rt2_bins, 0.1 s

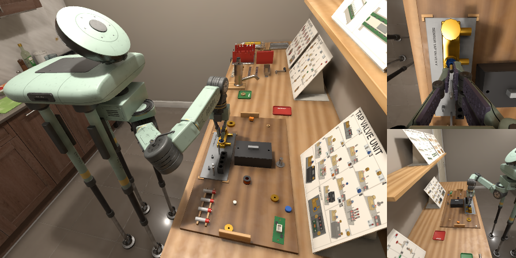R 565 71 98, 1 0 -100, 100 -2 1, 7. Base. Camera 723 -694 727, -28 75 -60, 96 26 -12

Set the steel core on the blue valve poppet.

0 128 128 128 128 128 128 246 128 128 128
